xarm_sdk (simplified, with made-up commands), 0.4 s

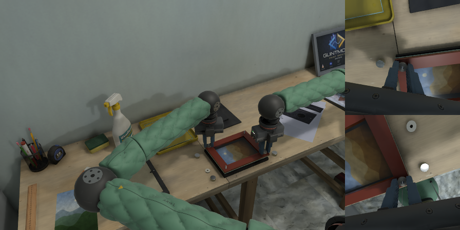R 552 -37 52, 0 0 -100, -19 -98 0, 18. L 693 133 51, 0 0 -100, -40 -92 0, 17. Camera -35 563 844, 75 -29 -60, -42 -90 -9
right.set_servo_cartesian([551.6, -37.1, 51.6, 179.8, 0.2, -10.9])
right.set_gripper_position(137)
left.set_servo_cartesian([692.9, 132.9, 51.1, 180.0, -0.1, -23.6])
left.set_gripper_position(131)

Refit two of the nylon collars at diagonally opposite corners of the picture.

right.set_servo_cartesian([551.5, -37.1, 48.5, 179.8, 0.1, -10.8])
right.set_gripper_position(0)
left.set_servo_cartesian([692.7, 133.1, 48.4, 180.0, -0.1, -23.6])
left.set_gripper_position(0)
